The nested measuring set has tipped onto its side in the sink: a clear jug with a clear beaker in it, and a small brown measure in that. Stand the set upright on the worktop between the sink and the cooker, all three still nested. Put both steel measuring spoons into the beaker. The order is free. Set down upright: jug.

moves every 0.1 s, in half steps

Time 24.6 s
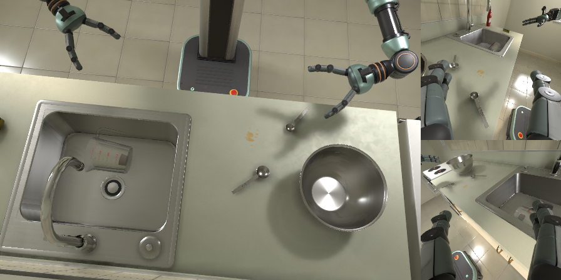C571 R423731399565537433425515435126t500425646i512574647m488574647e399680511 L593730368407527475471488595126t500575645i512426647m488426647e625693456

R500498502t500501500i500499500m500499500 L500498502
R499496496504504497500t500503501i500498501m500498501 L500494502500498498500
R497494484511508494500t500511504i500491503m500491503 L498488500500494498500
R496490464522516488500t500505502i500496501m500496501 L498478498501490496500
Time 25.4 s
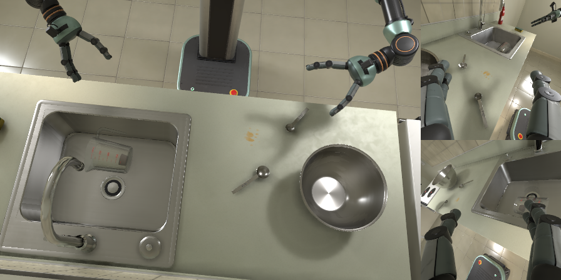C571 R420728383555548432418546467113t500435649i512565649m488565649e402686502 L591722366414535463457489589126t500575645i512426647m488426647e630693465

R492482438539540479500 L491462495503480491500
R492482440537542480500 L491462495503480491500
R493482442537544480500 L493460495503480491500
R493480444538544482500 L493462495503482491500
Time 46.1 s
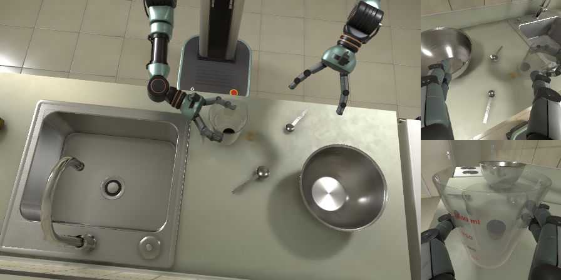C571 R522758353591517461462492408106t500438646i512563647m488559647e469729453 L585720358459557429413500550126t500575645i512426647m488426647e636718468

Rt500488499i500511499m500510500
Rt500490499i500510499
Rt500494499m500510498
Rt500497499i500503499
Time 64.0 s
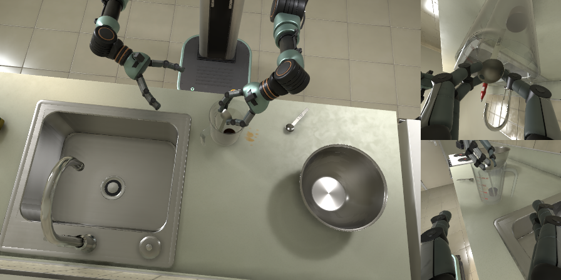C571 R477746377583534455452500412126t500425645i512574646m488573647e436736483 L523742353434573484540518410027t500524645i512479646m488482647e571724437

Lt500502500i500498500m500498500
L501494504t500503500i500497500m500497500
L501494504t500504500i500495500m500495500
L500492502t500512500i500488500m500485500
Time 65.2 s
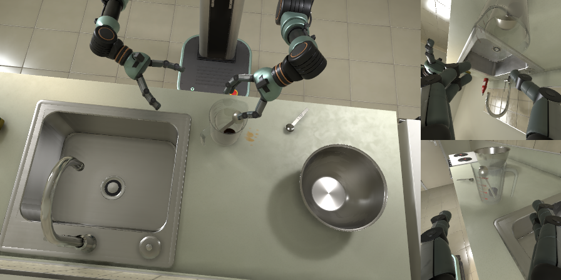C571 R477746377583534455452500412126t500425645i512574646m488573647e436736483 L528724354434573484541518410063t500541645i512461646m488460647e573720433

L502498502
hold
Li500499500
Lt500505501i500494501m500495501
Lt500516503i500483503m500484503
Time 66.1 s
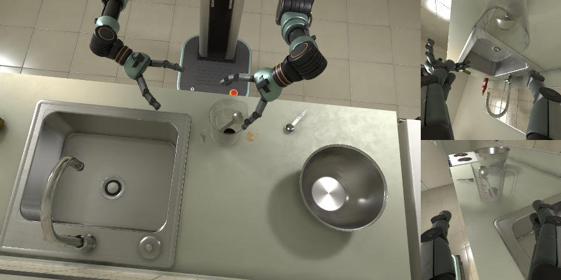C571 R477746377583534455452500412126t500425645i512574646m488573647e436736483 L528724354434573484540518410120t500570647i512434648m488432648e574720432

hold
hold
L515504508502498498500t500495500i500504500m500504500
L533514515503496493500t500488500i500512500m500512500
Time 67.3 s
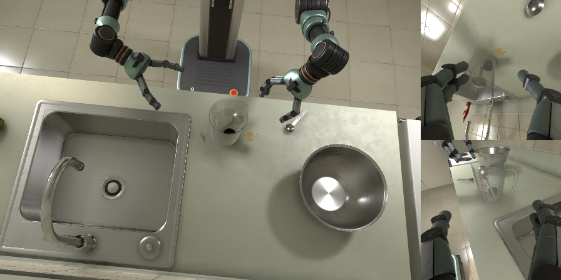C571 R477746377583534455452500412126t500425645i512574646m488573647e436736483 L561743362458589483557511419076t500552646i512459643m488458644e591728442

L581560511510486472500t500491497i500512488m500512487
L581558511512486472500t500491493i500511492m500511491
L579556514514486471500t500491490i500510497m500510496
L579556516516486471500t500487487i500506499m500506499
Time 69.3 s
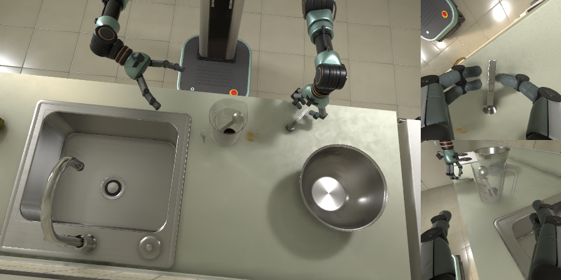C571 R477746377583534455452500412126t500425645i512574646m488573647e436736483 L595775373500600500574500432026t500522630i512479630m488479630e598732451

L500508502
L500508502
L500508502
L500508502
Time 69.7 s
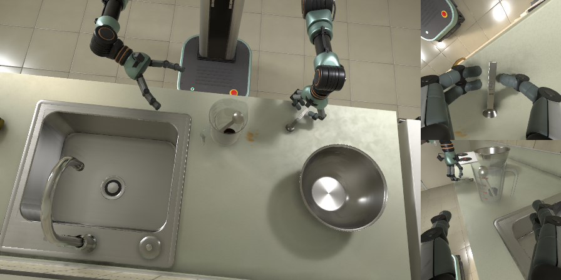C571 R477746377583534455452500412126t500425645i512574646m488573647e436736483 L595777373500600500574500432026t500522630i512479630m488479630e598732451

L500508502
L500508502
L500506502
L500504502
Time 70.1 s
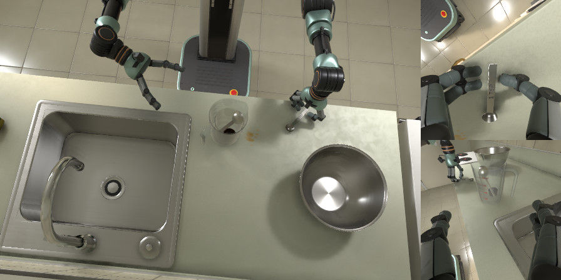C571 R477746377583534455452500412126t500425645i512574646m488573647e436736483 L595779373500600500574500432026t500522630i512479630m488479630e597732451

L500504502
L500504502
L500504502
hold
L500498502
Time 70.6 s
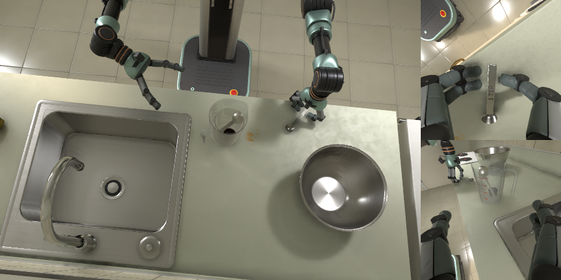C571 R477746378583534455452500412126t500425645i512574646m488573647e436736483 L595780372500600500574500432025t500522629i512479630m488479630e597732451

Li500501500
hold
hold
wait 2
L499498504t500495500i500505500m500505500
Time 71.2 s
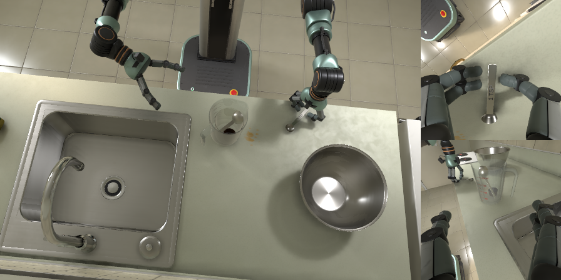C571 R477746377583534455452500412126t500425645i512574646m488573647e436736483 L595779372500600500574500432025t500521630i512480630m488480630e597732451

hold
Li500505500m500505500
Lt500497500i500505500m500505500
Lt500497500i500505500m500505500
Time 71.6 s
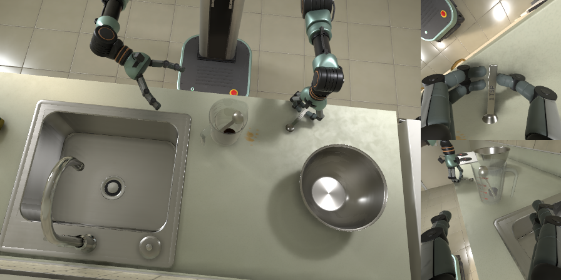C571 R477746377583534455452500412126t500425645i512574646m488573647e436736483 L595779373500600500574500432014t500517630i512486630m488485630e597732451

Lt500497500i500505500m500505500
Lt500496500i500505500m500505500
Lt500496500i500505500m500505500
Lt500500499i500501500m500500499
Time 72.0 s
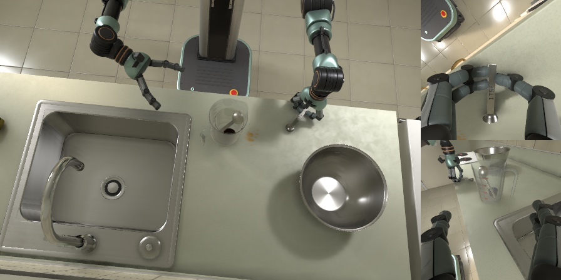C571 R477746378583534455452500412126t500425645i512574646m488573647e436736483 L595779373500600500574500432007t500514630i512490631m488490631e597732451

Lt500498497i500502498m500501498
hold
L502494502t500497498i500503498m500503499
L500482500
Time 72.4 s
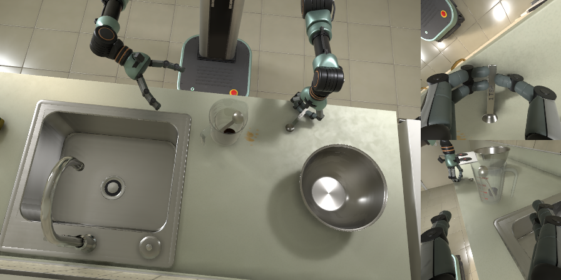C571 R477746377583534455452500412126t500425645i512574646m488573647e436736483 L595779373500600500574500432007t500514629i512490630m488490630e597732451

L499466496t500496499i500504498
L496452488498498502500m500503499
L488442476499490506500t500495498i500505498
L477440467502480512500
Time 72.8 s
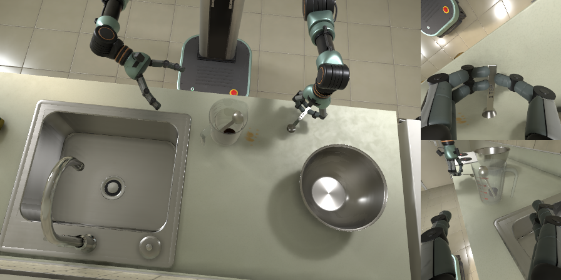C571 R477746378583534455452500412126t500425645i512574646m488573647e436736483 L593769369497600500577502436006t500514630i512491630m488491630e598730448

L460450466501466520500
L449462470502456528500
L441466473505450532500
L439462475507450531500
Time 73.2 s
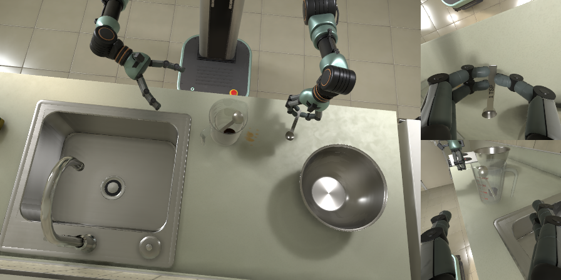C571 R477746377583534455452500412126t500425645i512574646m488573647e436736483 L582761362478598499591520463006t500514630i512491630m488491630e596726440

L438458480511450531500
L436456482515450530500
L435452484519450529500
L437448484521452527500
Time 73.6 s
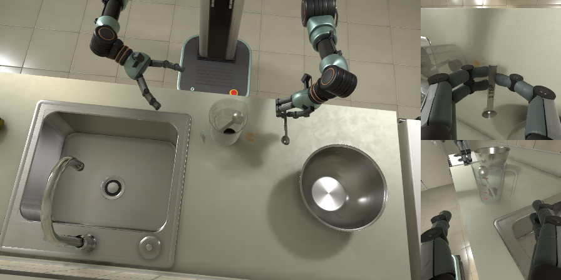C571 R477746377583534455452500412126t500425645i512574646m488573647e436736483 L570753358461592498592538494006t500514630i512491630m488491630e594722436

L437444486523452527500
L437444488525452526500
L436442490526452526500
L438442492528454526500
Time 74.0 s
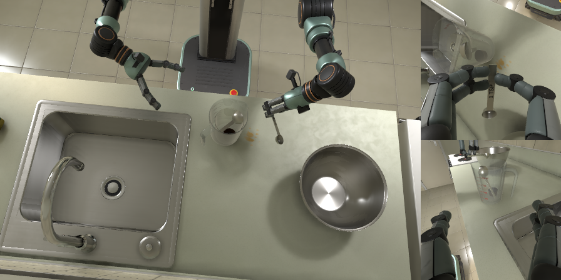C571 R477746377583534455452500412126t500425645i512574646m488573647e436736483 L555740355444583498577553537006t500514630i512491630m488491630e590719432

L436440492530454525500
L436440492530456525500
L438442494530458525500
L438442494533458527500
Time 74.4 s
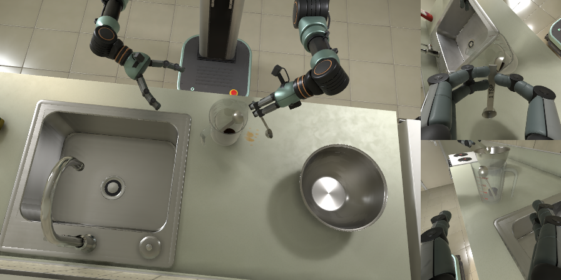C571 R477746377583534455452500412126t500425645i512574646m488573647e436736483 L541728353431572495550552569006t500514630i512491630m488491630e586717429

L438446494533458527500
L436452494535458529500
L439460496535460527500
L439466496535462529500
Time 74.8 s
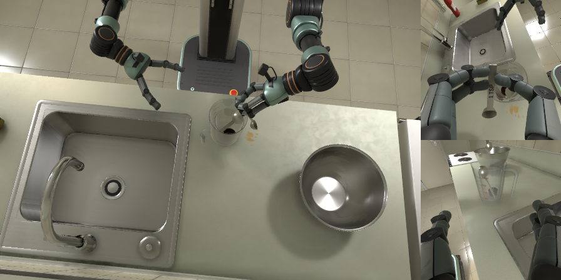C571 R477746377583534455452500412126t500425645i512574646m488573647e436736483 L527719351420560490518539590006t500514630i512491630m488491630e580717429

L441474497535464529500
L447482498533468527500
L462488500524476521500
L476492500514484514500
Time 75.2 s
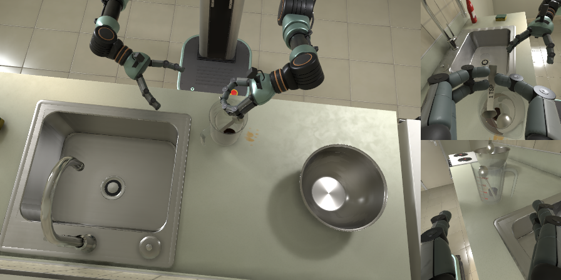C571 R477746377583534455452500412126t500425645i512574646m488573647e436736483 L517715350414548484493520598006t500514630i512491630m488491630e575719432

L490496502
hold
hold
hold
L498514500
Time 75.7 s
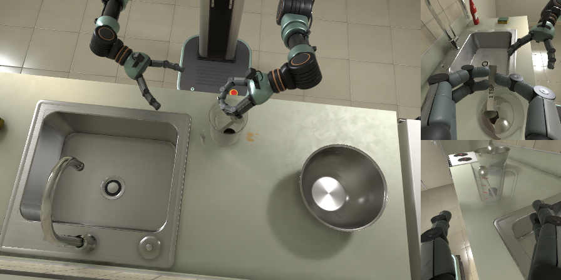C571 R477746377583534455452500412126t500425645i512574646m488573647e436736483 L516715350413547483491519598006t500514630i512491630m488491630e574720433

L494534499
L491556497
L493568495
L498570498
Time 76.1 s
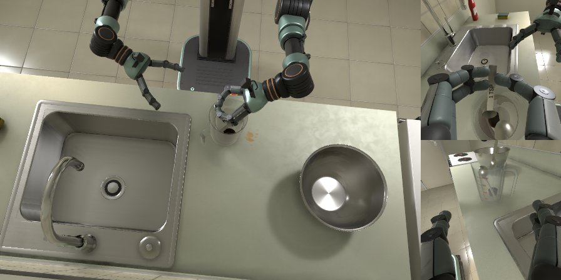C571 R477746377583534455452500412126t500425645i512574646m488573647e436736483 L515728349413547483491519598006t500514630i512491630m488491630e573722435

L502568502
L509558505500498500500
L511550506
L511532506
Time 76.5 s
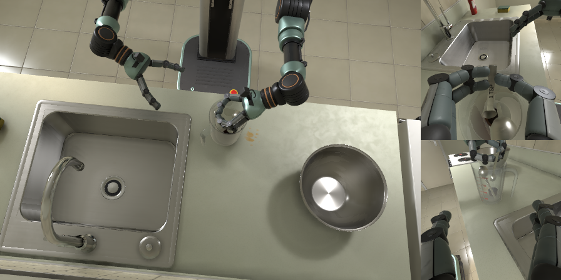C571 R477746377583534455452500412126t500425645i512574646m488573647e436736483 L516739349413547483491518598006t500514630i512491630m488491630e574725438

L507520505
hold
hold
hold
Li500504498m500502500
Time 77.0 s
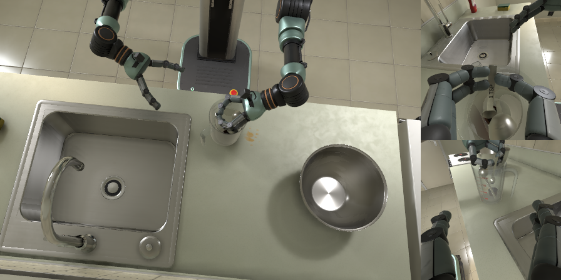C571 R477746377583534455452500412126t500425645i512574646m488573647e436736483 L516741349413547483490519598006t500514630i512491630m488491630e575725438

L500494502t500498499i500501499m500501500
L500492502t500501500i500499500m500499500
L502490502t500503500i500498500m500498500
L503486504t500504500i500496500m500496500
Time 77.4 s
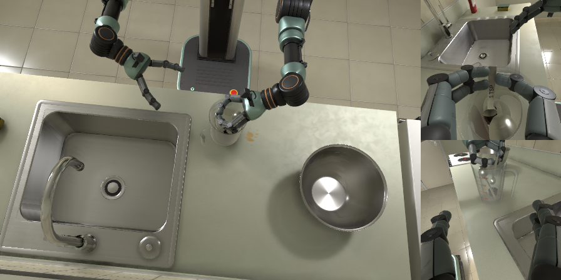C571 R477746377583534455452500412126t500425645i512574646m488573647e436736483 L516740349413547483491519598008t500515630i512490630m488490631e575725438

L503478504t500509500i500490500m500490500
L507454503t500515500i500482500m500482500
L515432506502498500500t500518504i500477507m500477507
L535424517506488501500t500518512i500475516m500474516
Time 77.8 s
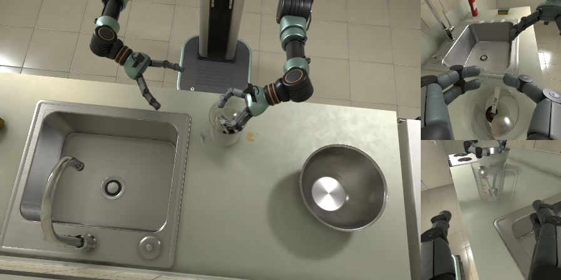C571 R477746377583534455452500412126t500425645i512574646m488573647e436736483 L518732350414547482490518598040t500529631i512473633m488473633e576724437

L553434528512478500500t500524514i500474514m500474514
L567446536516470499500t500523510i500482507m500482507
L571452539518466499500t500516504i500487502m500487502
L569460538518466501500
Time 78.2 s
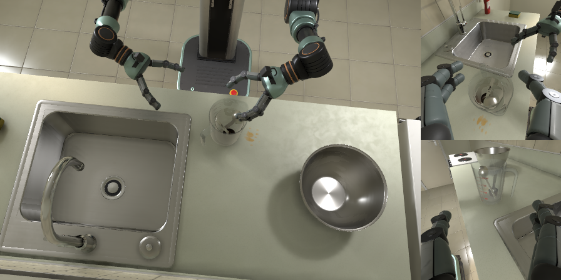C571 R477746378583534455452500412126t500425645i512574646m488573647e436736483 L530720356419550470471508595093t500557645i512446646m488446647e584729443

L560466533516470501500
L542476522510480500500
L527484514506488501500
L511492508
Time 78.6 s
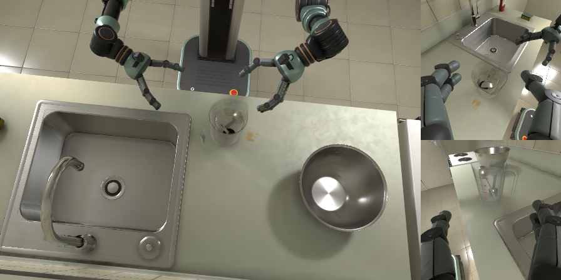C571 R477746377583534455452500412126t500425645i512574646m488573647e436736483 L540715360424553462455501590099t500559645i512443647m488442647e592731447

L503498506502498500500
L500498502
hold
hold
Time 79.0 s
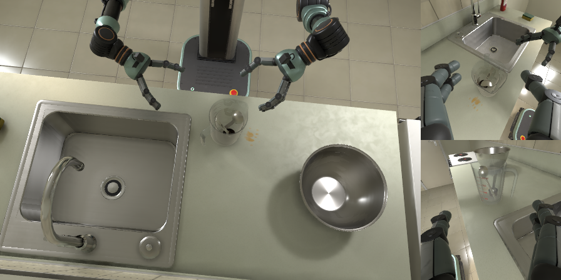C571 R477746377583534455452500412126t500425645i512574646m488573647e436736483 L540715360424553462454500589099t500559645i512443647m488442647e593731447

hold
hold
hold
hold
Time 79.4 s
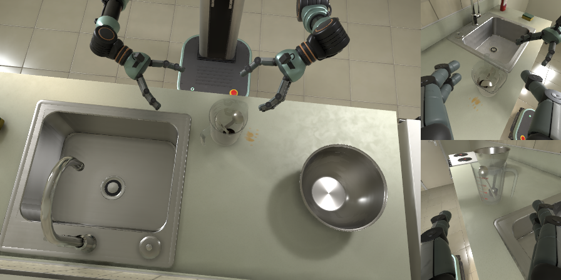C571 R477746377583534455452500412126t500425645i512574646m488573647e436736483 L540715360424553462455500589099t500559645i512443647m488442647e593731447

hold
hold
hold
hold
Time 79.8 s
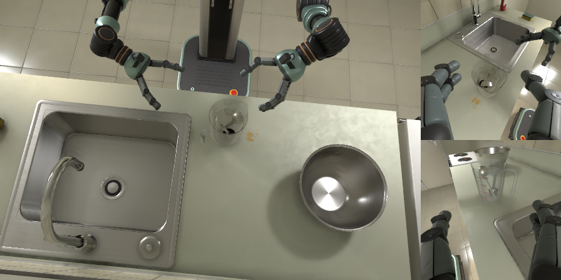C571 R477746377583534455452500412126t500425645i512574646m488573647e436736483 L540715360424553462455500589099t500559645i512443647m488442647e593731447

done
